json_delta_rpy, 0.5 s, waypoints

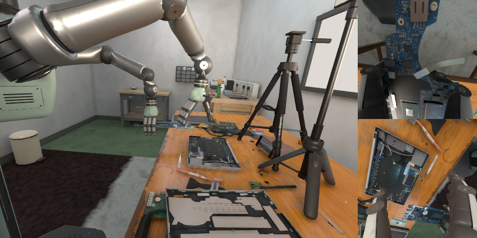R 616 -275 943, -3 2 -100, -96 26 4, 126, tips 0 -76 145, 23 74 147, 0 74 146, -23 74 147. L 549 -3 816, -4 -12 -99, 70 70 -11, 52, tips 0 33 141, 23 -40 145, 0 -37 144, -23 -36 144. Camera 90 -750 1148, 63 72 -28, 76 -65 5

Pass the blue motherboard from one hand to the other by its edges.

{"right": {"position": {"x": 17.7, "y": 40.5, "z": -4.9}, "rotation": {"roll": 1.9, "pitch": 0.3, "yaw": 19.9}, "thumb": {"thumb_x": 0.0, "thumb_y": 0.1, "thumb_z": 0.1}, "index": {"index_x": 0.0, "index_y": 0.6, "index_z": 0.2}, "middle": {"middle_x": 0.0, "middle_y": 0.1, "middle_z": -0.1}, "ring": {"ring_x": 0.0, "ring_y": 0.1, "ring_z": -0.1}}, "left": {"position": {"x": 14.5, "y": 5.9, "z": 5.4}, "rotation": {"roll": -2.0, "pitch": -2.0, "yaw": -17.7}, "grip": 0.30, "thumb": {"thumb_x": 0.0, "thumb_y": -18.0, "thumb_z": -1.0}, "index": {"index_x": 0.0, "index_y": 15.5, "index_z": -0.7}, "middle": {"middle_x": 0.0, "middle_y": 17.7, "middle_z": -1.6}, "ring": {"ring_x": 0.0, "ring_y": 17.9, "ring_z": -1.8}}}
